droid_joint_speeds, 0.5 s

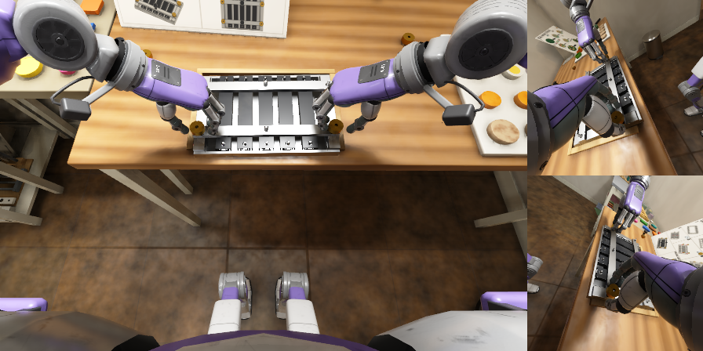R joints 122 65 -121 125 93 -34 -20, 384 -141 50, 0 -1 -100, 29 96 -1, 33, tips 15 23 124, 24 71 126, 6 71 126, -10 40 66. L joints 120 61 -117 123 99 -37 -30, 379 124 49, 0 1 -100, -15 99 1, 33, tips 15 -22 125, 24 -71 126, 7 -71 126, -10 -40 66. Torso joints 454. Base. Head 0 69. Camera 132 0 434, 36 0 -93, 0 -100 0

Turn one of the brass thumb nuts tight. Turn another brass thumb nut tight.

[-0.37, -0.30, 0.51, -0.53, 0.83, -0.86, -1.73, 0.65, 0.000, 0.000, 0.000, 0.000, 0.000, 0.000, 0.000, 0.000, 0.000, 0.000, 0.000, 0.000, -0.33, 0.10, 0.27, 0.47, -1.80, -0.43, 2.59, 0.66, 0.000, 0.000, 0.000, 0.000, 0.000, 0.000, 0.000, 0.000, 0.000, 0.000, 0.000, 0.000, 0.000, 0.000, 0.000, 0.000, 0.00, 0.00]
